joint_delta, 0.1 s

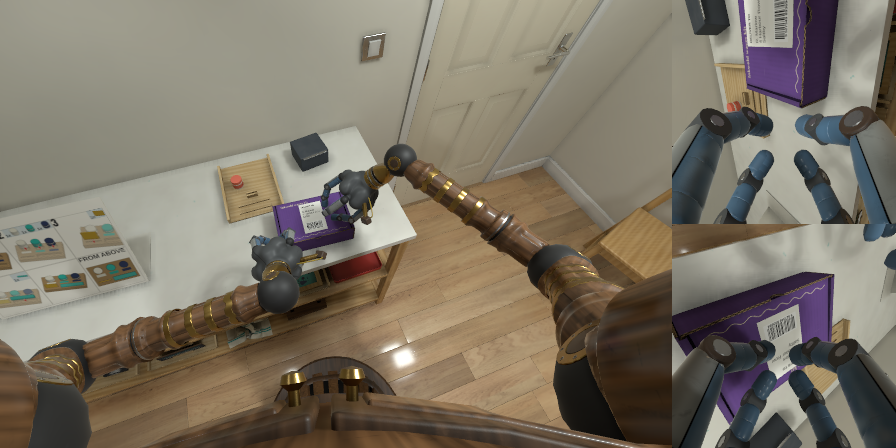R joints 55 46 -93 100 73 -66 -5, 631 -28 144, 5 63 -77, 69 54 48, 28, tips 0 -26 181, 21 0 178, 0 21 179, -24 -1 180. L joints 72 41 -136 135 -19 -97 126, 500 135 158, 71 15 -69, -34 -79 -52, 40, tips 0 30 179, 29 0 179, 0 -29 179, -29 0 179. Torso joints 550. Base. Camera 104 -5 920, 52 -4 -85, -8 -100 0

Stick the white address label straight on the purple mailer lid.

R565491500517509489511512t500497498i508500500m500508500r494501499 L500499501498501501500501t500500500i500500500m500500500r500500500 B500500500
